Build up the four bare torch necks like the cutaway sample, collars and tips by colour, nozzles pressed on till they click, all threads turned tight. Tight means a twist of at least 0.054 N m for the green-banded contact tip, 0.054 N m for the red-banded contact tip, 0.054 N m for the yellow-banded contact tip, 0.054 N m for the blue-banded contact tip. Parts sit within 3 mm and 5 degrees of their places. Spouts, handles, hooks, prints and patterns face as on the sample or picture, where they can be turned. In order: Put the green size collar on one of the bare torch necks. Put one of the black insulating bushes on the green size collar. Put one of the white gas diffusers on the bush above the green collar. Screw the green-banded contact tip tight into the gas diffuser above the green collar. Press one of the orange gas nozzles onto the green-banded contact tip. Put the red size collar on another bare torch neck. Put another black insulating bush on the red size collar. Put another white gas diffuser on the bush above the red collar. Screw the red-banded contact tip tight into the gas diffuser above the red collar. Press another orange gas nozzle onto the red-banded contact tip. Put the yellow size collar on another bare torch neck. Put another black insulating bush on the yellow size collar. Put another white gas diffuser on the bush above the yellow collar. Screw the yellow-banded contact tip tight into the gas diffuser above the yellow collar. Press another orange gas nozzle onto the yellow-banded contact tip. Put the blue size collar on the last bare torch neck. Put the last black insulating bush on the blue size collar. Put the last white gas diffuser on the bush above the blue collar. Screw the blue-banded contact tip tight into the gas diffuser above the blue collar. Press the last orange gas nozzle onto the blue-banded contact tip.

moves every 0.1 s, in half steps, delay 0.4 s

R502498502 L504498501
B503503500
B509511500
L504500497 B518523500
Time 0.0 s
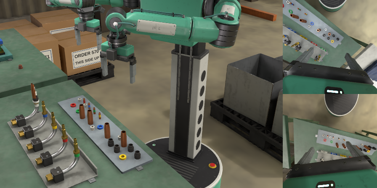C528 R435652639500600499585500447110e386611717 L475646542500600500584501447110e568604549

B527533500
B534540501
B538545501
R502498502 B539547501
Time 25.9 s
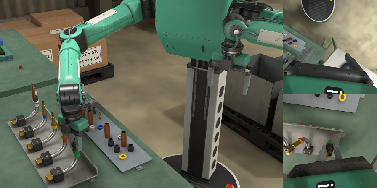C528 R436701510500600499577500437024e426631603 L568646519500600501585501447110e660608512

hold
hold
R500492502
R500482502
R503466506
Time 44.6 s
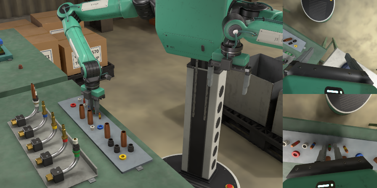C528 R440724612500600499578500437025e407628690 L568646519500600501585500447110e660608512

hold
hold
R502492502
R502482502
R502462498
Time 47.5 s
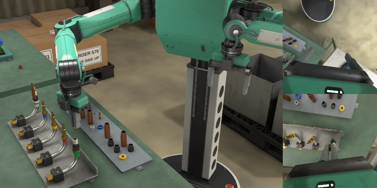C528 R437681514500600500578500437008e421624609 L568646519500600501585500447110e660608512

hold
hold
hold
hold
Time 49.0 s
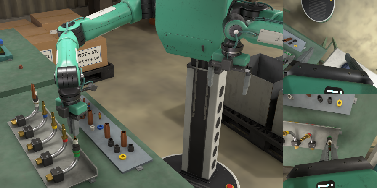C528 R436685510500600500578500437008e425625603 L568646519500600501585501447110e660608512

R501500504
R501502504
R499506504
R499508504
R501508504
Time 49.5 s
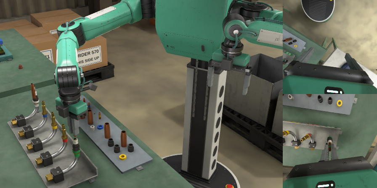C528 R436684510500600500578500437008e425625603 L568646519500600501585501447110e660608512

R500508502
hold
R500498502
hold
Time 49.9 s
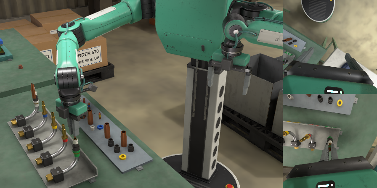C528 R436686510500600500578500437008e425626603 L568646519500600501585501447110e660608512

hold
hold
hold
hold
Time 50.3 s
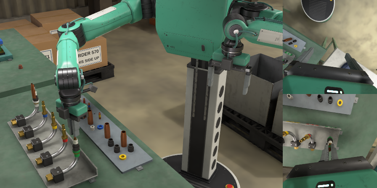C528 R436686510500600500578500437008e425626603 L568646519500600501585501447110e660608512

hold
hold
R500500500
R498500500
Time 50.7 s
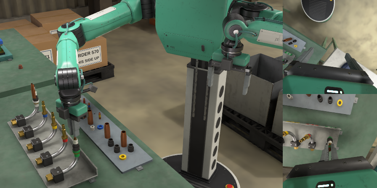C528 R436686510500600500578500437008e425626603 L568646519500600501585501447110e660608512

hold
R497500505
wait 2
R501500504
R501502504
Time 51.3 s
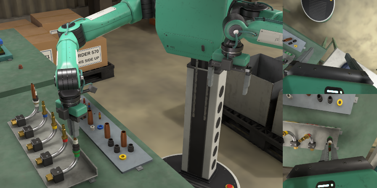C528 R436686510500600500578500437008e425626603 L568646519500600501585501447110e660608512

hold
R501502504
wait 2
R499502504500532500500
R499502504500566500500
R499502504500590500500
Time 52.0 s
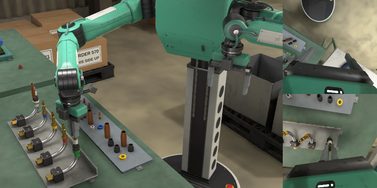C528 R436687510500600499578500437008e425626603 L568646519500600501585501447110e660608512

R501502504500604500500
R501502504500612500500
R501502504500612500500
R501502504500612500500
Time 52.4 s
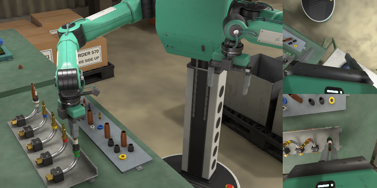C528 R436687510500600499554500416008e425627603 L568646519500600501585501447110e660608512

R501502504500614500500
R501502504498612500500
R500502502498612500500
R500502502500612498500
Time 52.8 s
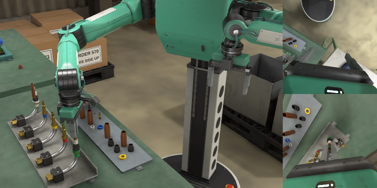C528 R436687510499600500476500403008e425628603 L568646519500600501585501447110e660608512

R500502502500614498500
R500502502500614500500
R498502502498612500500e508520497
R498502502498612500500
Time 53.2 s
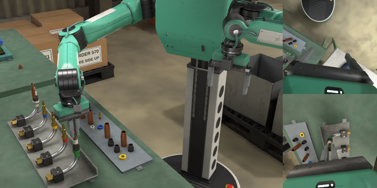C528 R436687510500600500412499452008e426630603 L568646519500600501585501447110e660608512

R498502502500612500500
R498502502500614500500
R498502502498614500500
R498502502498612500500
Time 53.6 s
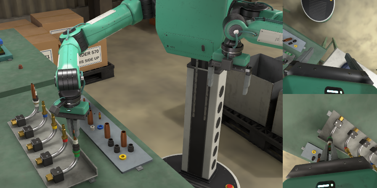C528 R436687510500600499405500533008e426633604 L568646519500600501585501447110e660608512

R498502502500612500500
R498502502500612500500
R498502502500614500500
R498502502500614500500
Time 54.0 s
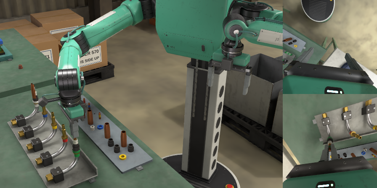C528 R436687510500600499461501592008e427635604 L568646519500600501585501447110e660608512

R498502502500610500500e513522496
R499502504500594500500
R499502504500574500500
R499502504500542500500
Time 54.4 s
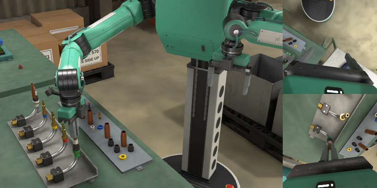C528 R436687510500600500541500591008e428638603 L568646519500600501585501447110e660608512

hold
hold
R499498504
hold
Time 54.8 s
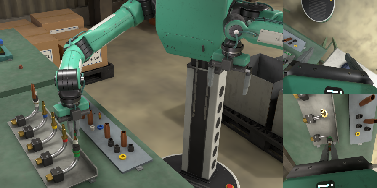C528 R436687510500600500587500550008e430642603 L568646519500600501585501447110e660608512

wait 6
R499498504500496500510
R499500504500470500509
R500502502500440500500
R500500502500416500500
R500498502500402500500
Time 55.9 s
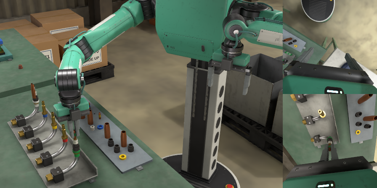C528 R436687510500600500588500548008e430642603 L568646519500600501585501447110e660608512

R499498504498398500500
R499498504498396500500
R499498504500396500500
R500498502500396500500
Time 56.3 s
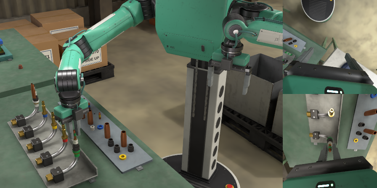C528 R436688510500600500563500578017e429640603 L568646519500600501585501447110e660608512

R500498502500394500500
R501498504500394500500
R501498504500396500500
R498498502498396500500
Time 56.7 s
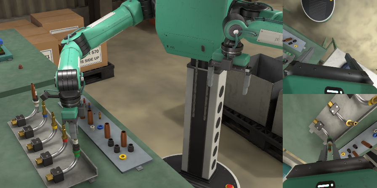C528 R436688510500600500491500600017e428637604 L568646519500600501585501447110e660608512

R498498502498396500500
R501498504500396500500
R501498504500396500500
R498498502500396500500
